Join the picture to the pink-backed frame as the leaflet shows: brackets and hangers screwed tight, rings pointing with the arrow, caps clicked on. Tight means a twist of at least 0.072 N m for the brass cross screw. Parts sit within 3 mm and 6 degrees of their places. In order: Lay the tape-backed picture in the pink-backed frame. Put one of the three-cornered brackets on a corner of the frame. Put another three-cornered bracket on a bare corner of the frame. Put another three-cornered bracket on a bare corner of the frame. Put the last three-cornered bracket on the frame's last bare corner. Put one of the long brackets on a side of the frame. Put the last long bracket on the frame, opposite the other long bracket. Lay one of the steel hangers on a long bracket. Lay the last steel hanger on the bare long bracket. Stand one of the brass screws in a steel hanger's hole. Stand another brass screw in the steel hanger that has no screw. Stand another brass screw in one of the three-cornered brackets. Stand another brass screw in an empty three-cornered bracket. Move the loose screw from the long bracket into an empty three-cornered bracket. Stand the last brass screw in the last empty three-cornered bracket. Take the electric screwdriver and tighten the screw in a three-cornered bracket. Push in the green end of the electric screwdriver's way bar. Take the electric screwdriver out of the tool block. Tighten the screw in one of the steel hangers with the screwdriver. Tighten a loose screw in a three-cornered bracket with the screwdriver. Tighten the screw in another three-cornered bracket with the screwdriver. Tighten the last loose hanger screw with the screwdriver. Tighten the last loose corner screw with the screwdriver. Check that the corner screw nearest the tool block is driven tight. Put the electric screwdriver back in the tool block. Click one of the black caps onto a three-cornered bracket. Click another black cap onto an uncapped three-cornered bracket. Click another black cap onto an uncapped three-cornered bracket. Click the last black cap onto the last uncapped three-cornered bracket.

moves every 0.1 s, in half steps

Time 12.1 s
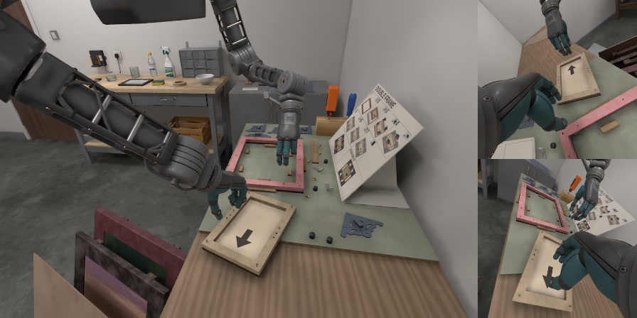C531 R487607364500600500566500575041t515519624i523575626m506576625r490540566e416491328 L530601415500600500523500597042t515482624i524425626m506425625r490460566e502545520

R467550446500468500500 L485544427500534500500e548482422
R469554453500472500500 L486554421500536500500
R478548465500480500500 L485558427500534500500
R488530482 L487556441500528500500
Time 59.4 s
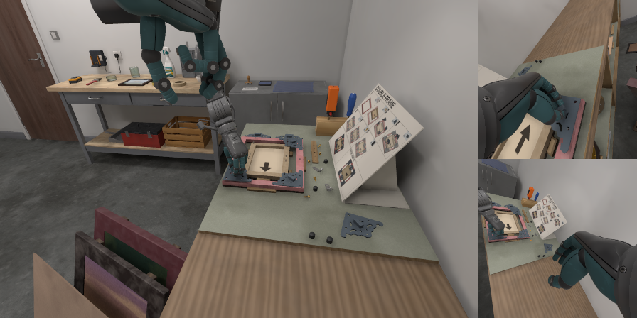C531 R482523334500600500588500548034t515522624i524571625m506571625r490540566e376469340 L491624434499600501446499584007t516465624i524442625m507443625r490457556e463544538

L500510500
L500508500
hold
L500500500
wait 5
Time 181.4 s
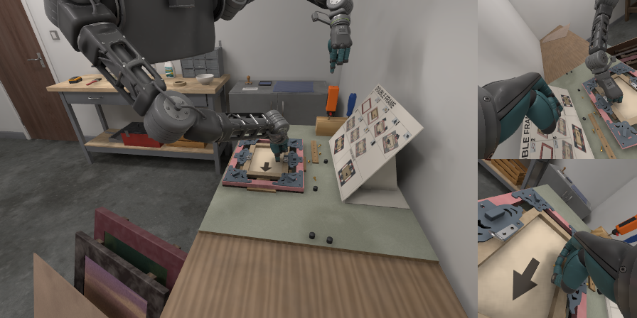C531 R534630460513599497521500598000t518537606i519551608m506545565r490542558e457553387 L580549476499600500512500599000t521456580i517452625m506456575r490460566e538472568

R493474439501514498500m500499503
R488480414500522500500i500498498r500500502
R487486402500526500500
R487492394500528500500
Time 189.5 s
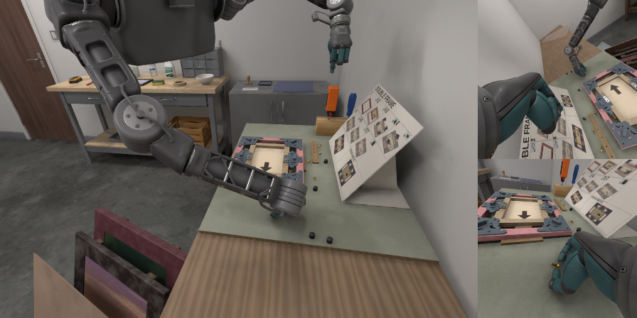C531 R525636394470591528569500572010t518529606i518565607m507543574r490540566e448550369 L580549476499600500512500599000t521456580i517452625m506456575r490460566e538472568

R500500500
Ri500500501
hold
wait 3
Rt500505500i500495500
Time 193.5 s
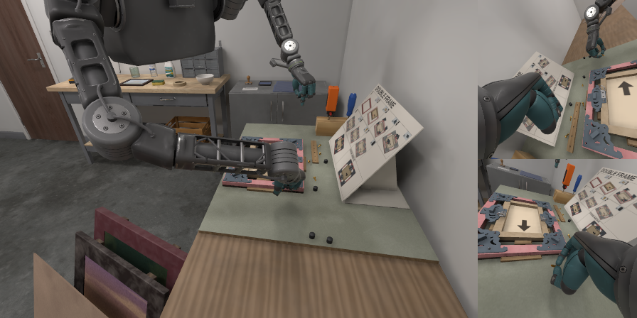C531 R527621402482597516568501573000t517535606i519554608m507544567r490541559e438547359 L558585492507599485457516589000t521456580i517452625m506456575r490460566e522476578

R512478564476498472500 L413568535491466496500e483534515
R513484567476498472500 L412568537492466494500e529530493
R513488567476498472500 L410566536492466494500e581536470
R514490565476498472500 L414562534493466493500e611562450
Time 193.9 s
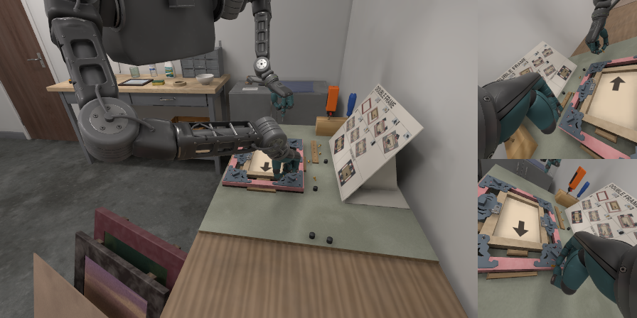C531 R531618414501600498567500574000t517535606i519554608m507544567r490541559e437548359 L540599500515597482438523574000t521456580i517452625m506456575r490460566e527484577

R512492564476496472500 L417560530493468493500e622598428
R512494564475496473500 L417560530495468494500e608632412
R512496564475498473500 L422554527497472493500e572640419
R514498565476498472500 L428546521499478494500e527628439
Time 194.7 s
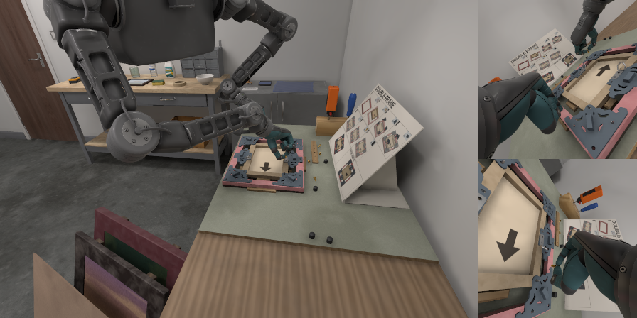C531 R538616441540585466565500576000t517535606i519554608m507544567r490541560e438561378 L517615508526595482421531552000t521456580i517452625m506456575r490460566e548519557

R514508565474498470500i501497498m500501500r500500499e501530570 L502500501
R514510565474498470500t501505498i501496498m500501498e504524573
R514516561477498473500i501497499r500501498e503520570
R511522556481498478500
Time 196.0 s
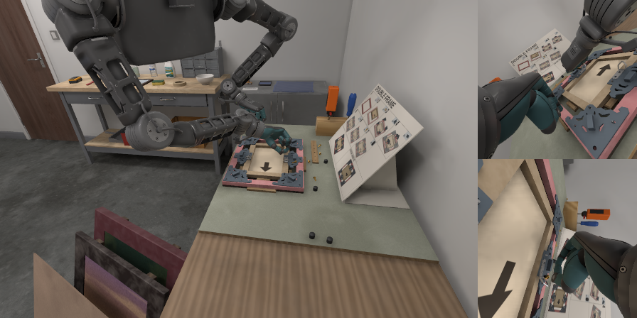C531 R542621459562561450563500578000t517539606i519551608m507545566r490542559e438568400 L517615508526595483421531553000t521456580i517452625m506456575r490460566e548519557

Rt500491502i498513500m499500505r500498507
Rt500492502m499500503
Rt500496500m500500502
Rm500500502
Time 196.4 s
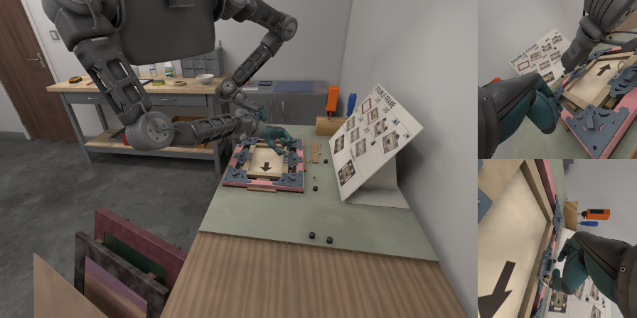C531 R542621459562561450563500578009t518529607i518564608m506543571r490540566e438568400 L517615508526595483421531553000t521456580i517452625m506456575r490460566e548519557

Rm500500502
Rm500500503
Rm500500502
R500498500m500500502
R500494500
R500488500
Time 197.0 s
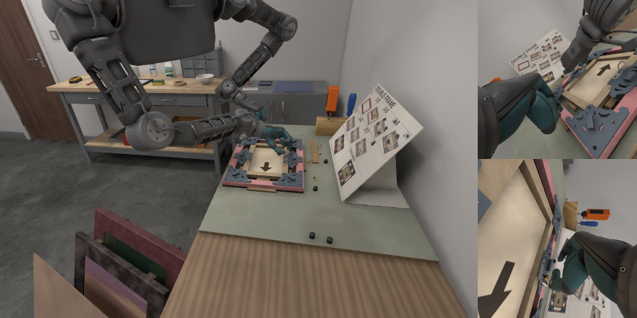C531 R542621459562561450563500578009t518529606i518565608m506543574r490540566e438568400 L517615508526595483421531553000t521456580i517452625m506456575r490460566e548519557

R500480500
R500470500
R501464498
R501466498
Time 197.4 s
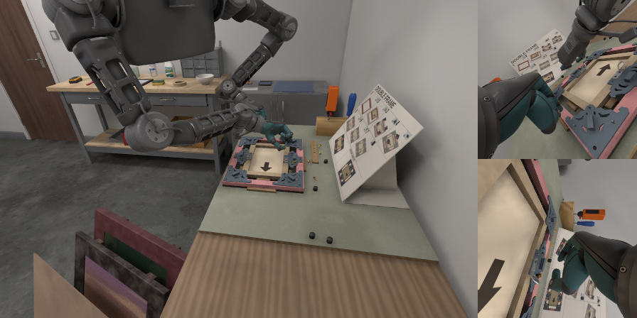C531 R542615459562561450563500578009t518529606i518565608m506543574r490540566e438567398 L517615508526595483421531553000t521456580i517452625m506456575r490460566e548519557

R500480500
R500492500
hold
R500500500
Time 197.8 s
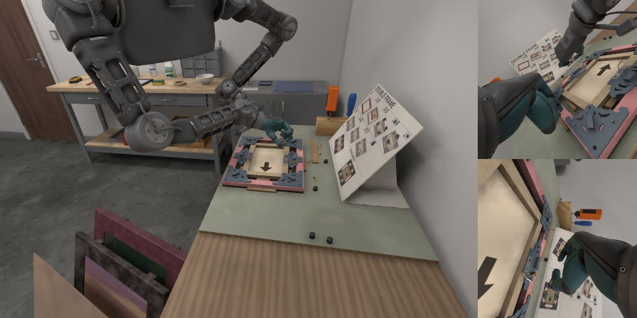C531 R542612459562561450563500578009t518529606i518565608m506543574r490540566e439567397 L517615508526595483421531553000t521456580i517452625m506456575r490460566e548519557

hold
hold
hold
L523484494502504501500
L548468487502512504500e488416543
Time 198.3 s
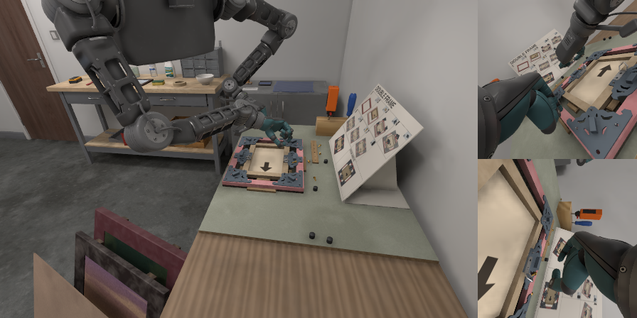C531 R542613459562561450563500578009t518529606i518565608m506543574r490540566e439567397 L520613507525595483422531554000t521456580i517452625m506456575r490460566e548517558

L574452480504520505500
L585444475505528506500
L591438470505532506500
L589436469505536506500e450374531
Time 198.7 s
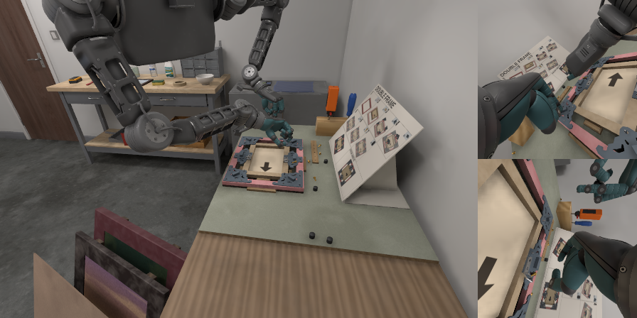C531 R542613459562561450563500578009t518529606i518565608m506543574r490540566e438567397 L537602501518597482433525570000t521456580i517452625m506456575r490460566e541490569

L587434467507536507500e450394520
L587434465509536508500
L588432463507536507500
L582434464508536506500e459470514
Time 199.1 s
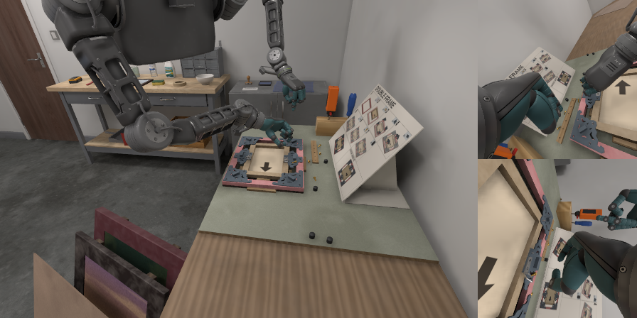C531 R542613459562561450563500578009t518529606i518565608m506543574r490540566e438567397 L554588494508598484453518586000t521456580i517452625m506456575r490460566e532472572

L573440467508532503500
L563448471508526503500
L562450472508526503500
L567440466508530503500
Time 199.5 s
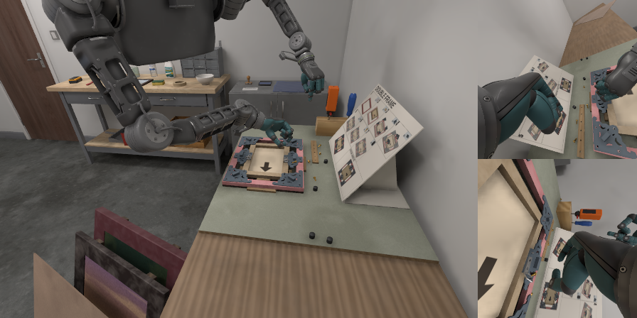C531 R542613459562561450563500578009t518529606i518565608m506543574r490540566e438567397 L568577488503599489471512595000t521456580i517452625m506456575r490460566e525476577

L570430461509534504500
L571424459511534502500
L564420459511534502500
L543420462509534501500
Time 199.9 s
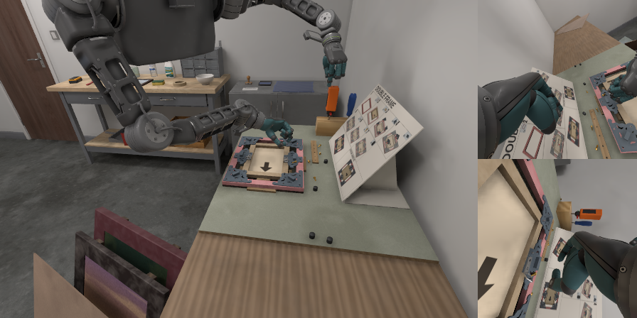C531 R542613459562561450563500578009t518529606i518565608m506543574r490540566e438567397 L582561480500600496495504600000t521456580i517452625m506456575r490460566e532484574

L519426469509532501500
L491442482507524500500
L477462491506516499500
L479482498503508499500
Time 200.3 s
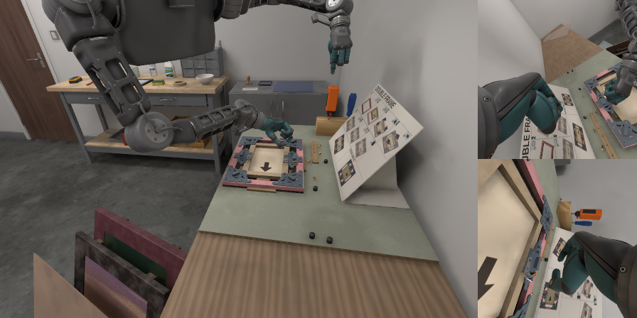C531 R542613459562561450563500578009t518529606i518565608m506543574r490540566e438567397 L580550476500600500512500599000t521456580i517452625m506456575r490460566e536486572

hold
L500500500
hold
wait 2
B499501505
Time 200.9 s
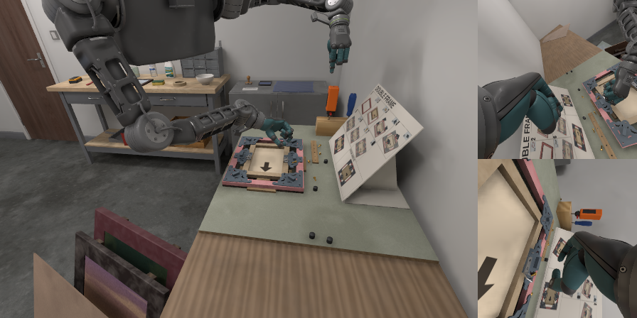C531 R542613459562561450563500578009t518529606i518565608m506543574r490540566e439567397 L580549476500600500512500599000t521456580i517452625m506456575r490460566e536485572

B498503516
B497505531
B496508546
B495510558
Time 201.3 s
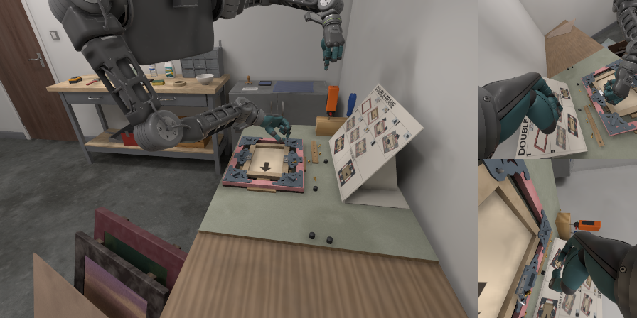C531 R543613472566561456555500584009t518529606i518565608m506543574r490540566e444567399 L578550493500600500502500600000t521456580i517452625m506456575r490460566e528485581

B494512567
B494513573
B495514576
B496515576
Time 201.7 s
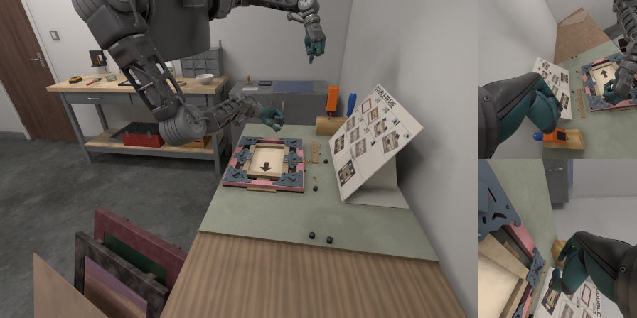C531 R541613499574561471536500593009t518529606i518565608m506543574r490540566e459567407 L571550526500600500481500598000t521456580i517452625m506456575r490460566e504485602

B497514572
B497513565
B498511554
B499508542
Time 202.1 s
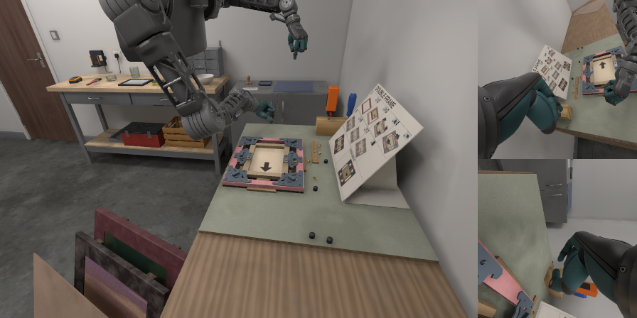C531 R536613521578561485519500598009t518529606i518565608m506543574r490540566e472567416 L561550553500600500464500593000t521456580i517452625m506456575r490460566e479485616

B500505528
B500502513
hold
hold
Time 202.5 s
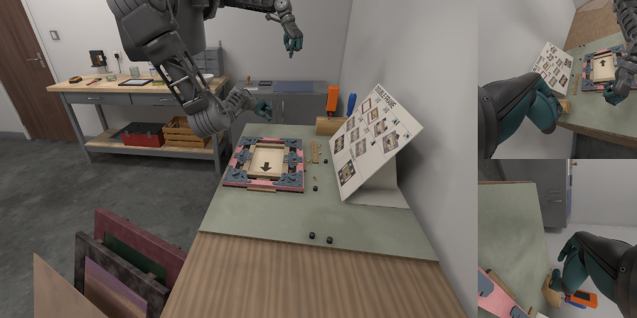C531 R535613524578561488516500599009t518529606i518565608m506543574r490540566e476567419 L558550558500600500460500592000t521456580i517452625m506456575r490460566e472485619

hold
hold
hold
hold
R513492477501500506500t500497500i500503500
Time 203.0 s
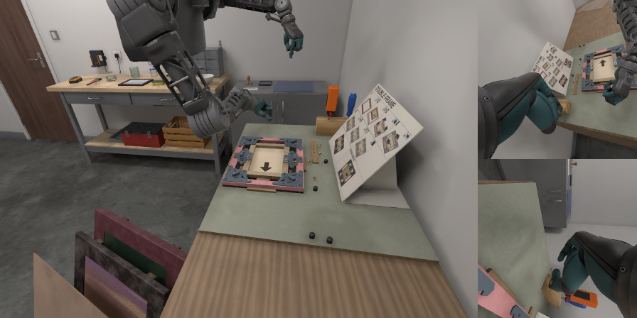C531 R535613524578561488515500599010t518529606i518565608m506543574r490540566e476567419 L558550558500600500460500592000t521456580i517452625m506456575r490460566e472485619

R525486452503500514500
R539488428503500524500
R547494416506500531500
R551500411505502535500
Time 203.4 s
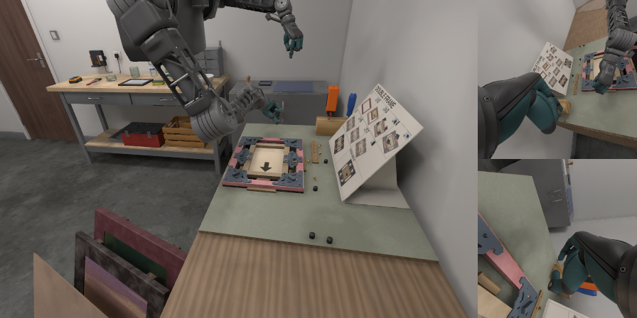C531 R542611509566574490516500599014t518526606i518568608m506543574r490540566e481564407 L558550558500600500460500592000t521456580i517452625m506456575r490460566e472485619

R550504408504502537500
R549508410506500538500e549446427
R550512408507500539500e550440430
R552518409506500538500
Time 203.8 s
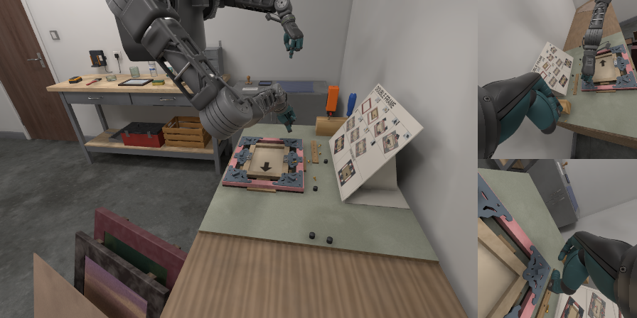C531 R552614490544589493516500599014t518526606i518568608m506543574r490540566e490554391 L558550558500600500460500592000t521456580i517452625m506456575r490460566e472485619

R549522410506502538500
R548526412507502539500
R548532412507502539500
R548540419506502538500
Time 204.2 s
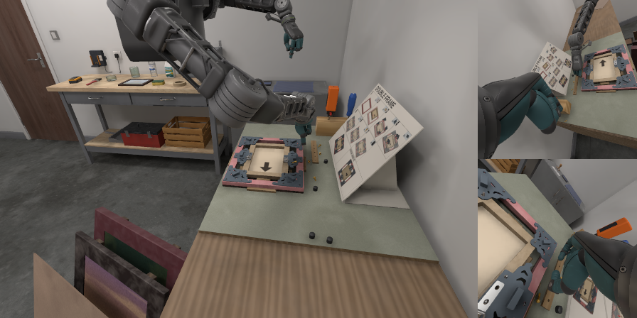C531 R561620472519598496517500598014t518526606i518568608m506543574r490540566e498543383 L558550558500600500460500592000t521456580i517452625m506456575r490460566e472485619

R541548429507500536500
R530550445507500529500
R519548462505500521500
R508532481502500511500
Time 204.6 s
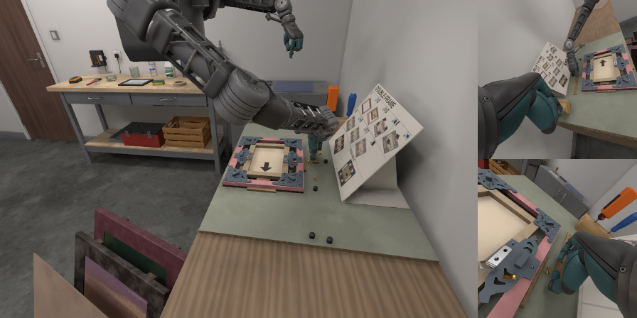C531 R566630461500600500517500598014t518526606i518568608m506543574r490540566e500544388 L558550558500600500460500592000t521456580i517452625m506456575r490460566e472485619

R503512495
hold
hold
hold
R500502500
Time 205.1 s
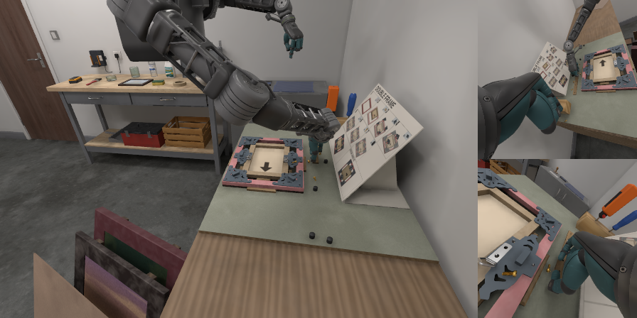C531 R567631461500600500517500598014t518526606i518568608m506543574r490540566e500544390 L558550558500600500460500592000t521456580i517452625m506456575r490460566e472485619

R498504499
R494506501
R494506501
R494508501
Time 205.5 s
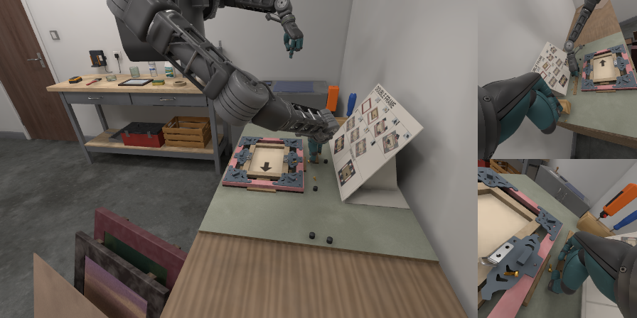C531 R566632461500600500517500598014t518526606i518568608m506543574r490540566e500545390 L558550558500600500460500592000t521456580i517452625m506456575r490460566e472485619

R494510501499498502500
R494510501
R494508501
R496508499
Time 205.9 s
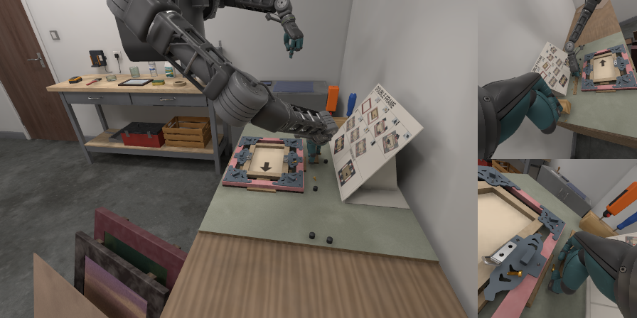C531 R565634461499600500516500599014t518526606i518568608m506543574r490540566e499545391 L558549558500600500460500592000t521456580i517452625m506456575r490460566e472485619

R497508498
R500508500
R500508500
R500508500
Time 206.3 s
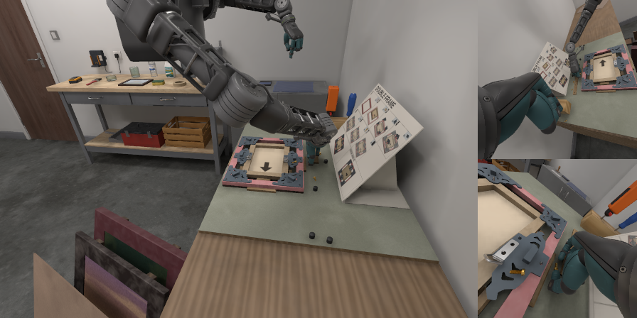C531 R564635461499600500517501599014t518526606i518568608m506543574r490540566e499546391 L558550558500600500460500592000t521456580i517452625m506456575r490460566e472485619

R500508500
R500508500
R500508500
R500500500
